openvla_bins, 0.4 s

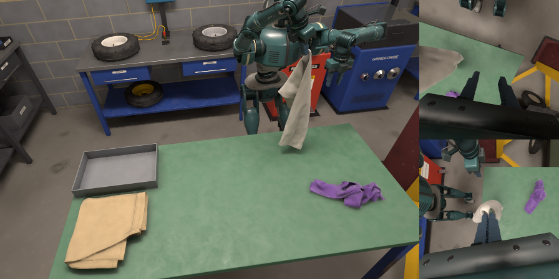R 375 -348 1023, 44 53 73, 38 62 -68, 2. L 595 -273 1252, 5 73 68, 98 -17 11, 40. Base. Camera 1823, -5 -73 -69

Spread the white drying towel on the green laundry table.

128 128 128 120 118 118 0 126 128 128 135 104 130 93 128 128 128
